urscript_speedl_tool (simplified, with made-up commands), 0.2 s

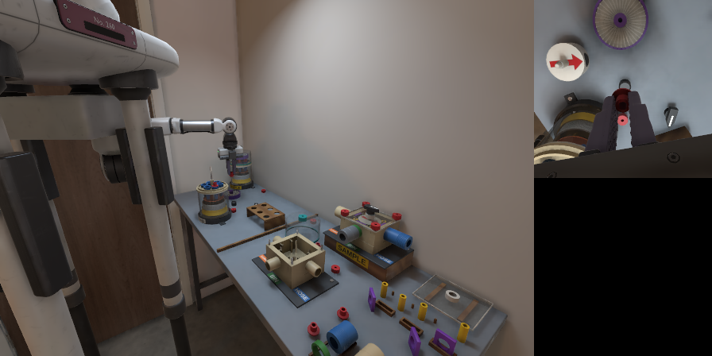R -180 324 1124, -3 100 9, 92 0 39, 14. Base. Camera 491, -1 31 95, 100 2 0

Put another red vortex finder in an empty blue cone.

speedl(in_tool([-0.117, -0.194, -0.091, 0.00, 0.00, 0.00]), a=5)
rq_move(232)
set_base([0.000, 0.000, 0.00])
